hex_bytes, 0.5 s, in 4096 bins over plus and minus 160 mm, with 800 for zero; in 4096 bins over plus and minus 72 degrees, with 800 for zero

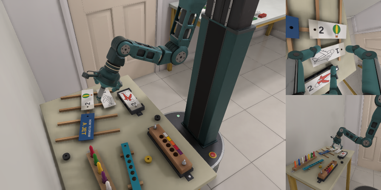R -183 609 730, -34 88 33, 30 -23 92, 77, tips 0 -47 153, 40 23 152, -41 23 153. Base. Camera 678, -1 66 75, 100 1 0

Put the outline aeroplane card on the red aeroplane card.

7E083582774F77F9B479D800800800800800800800800800800800800
